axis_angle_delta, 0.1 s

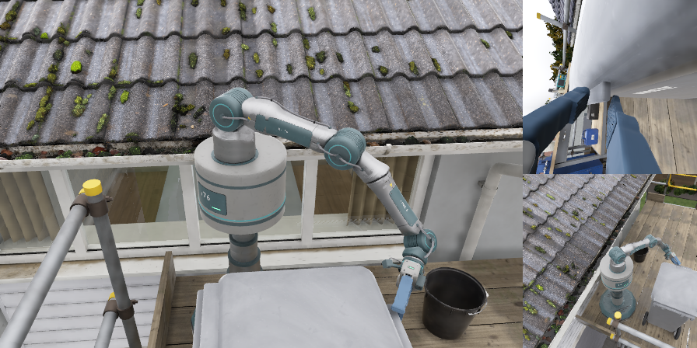R 111 711 829, 90 18 -39, -38 -8 -92, 34. Camera 942 934 1775, -64 -56 -52, -66 75 -1

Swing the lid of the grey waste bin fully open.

position: 0.0 -0.1 0.1
